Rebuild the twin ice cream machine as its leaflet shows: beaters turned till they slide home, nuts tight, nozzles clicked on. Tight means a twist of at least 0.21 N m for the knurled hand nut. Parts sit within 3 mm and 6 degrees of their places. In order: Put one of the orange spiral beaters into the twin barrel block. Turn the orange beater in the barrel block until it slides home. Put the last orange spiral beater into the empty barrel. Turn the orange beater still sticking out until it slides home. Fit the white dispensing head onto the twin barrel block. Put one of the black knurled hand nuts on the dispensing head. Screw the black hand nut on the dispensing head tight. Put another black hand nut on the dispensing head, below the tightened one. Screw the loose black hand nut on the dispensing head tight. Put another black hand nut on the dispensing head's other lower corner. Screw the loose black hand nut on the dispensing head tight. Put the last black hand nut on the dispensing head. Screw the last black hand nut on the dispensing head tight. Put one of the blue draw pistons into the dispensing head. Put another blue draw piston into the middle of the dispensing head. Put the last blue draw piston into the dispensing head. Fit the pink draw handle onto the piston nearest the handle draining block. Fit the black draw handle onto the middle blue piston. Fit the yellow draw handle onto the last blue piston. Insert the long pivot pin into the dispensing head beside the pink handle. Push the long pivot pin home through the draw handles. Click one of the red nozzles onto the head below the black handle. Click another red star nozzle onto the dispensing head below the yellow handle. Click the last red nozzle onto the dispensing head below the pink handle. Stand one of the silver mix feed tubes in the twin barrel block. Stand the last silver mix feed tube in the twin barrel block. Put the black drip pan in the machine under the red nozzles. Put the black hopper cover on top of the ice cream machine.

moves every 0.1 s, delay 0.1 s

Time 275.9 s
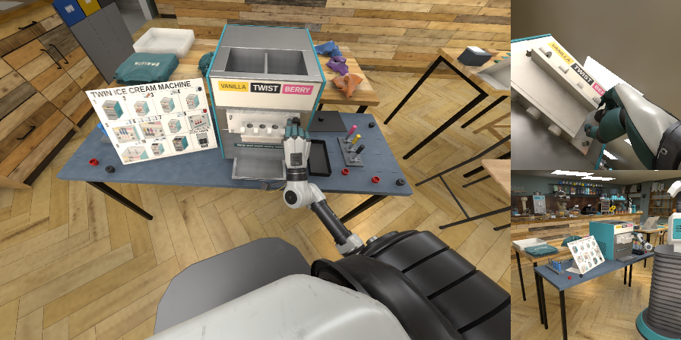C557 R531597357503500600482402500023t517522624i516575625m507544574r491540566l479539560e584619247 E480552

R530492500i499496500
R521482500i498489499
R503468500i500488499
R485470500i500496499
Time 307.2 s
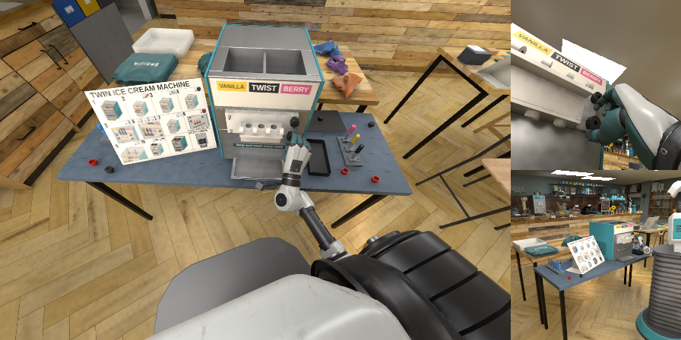C557 R529603357503500600518402499023t514517625i515568624m506543574r490540566l478539559e565627243 E480552

Rt501502500i500506501
Rt499500500
hold
R498508500
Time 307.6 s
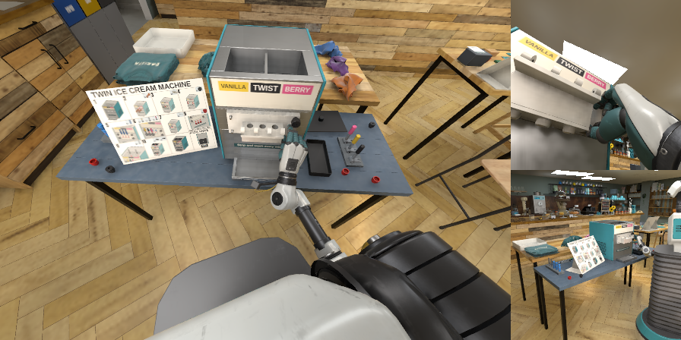C557 R528602358503500600518402499022t516521624i516572626m506543574r490540566l478539559e565627244 E480552

R496525500i499504500
R500532500i499501500
R511523499i500498500
R521509499
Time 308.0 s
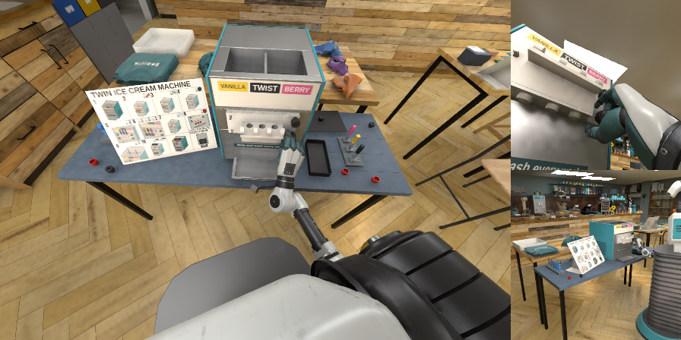C557 R528611358503500600518402499024t515521624i515576626m506543574r490540566l478539559e565627244 E480552

R528504499i499495499
R527495499i498490499
R519477499i499486498
R502467500i500493499
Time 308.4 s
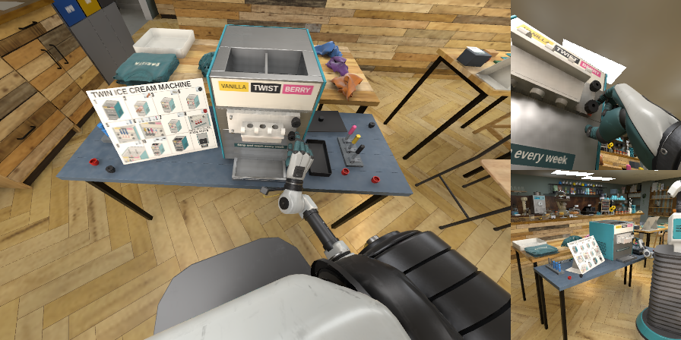C557 R538611358503500600518402499023t515521624i515574625m506543574r490540566l478539559e575623244 E480552

R485476500i499500500
R474489500i500502501
R470493500t503501500
R473502500t508505500
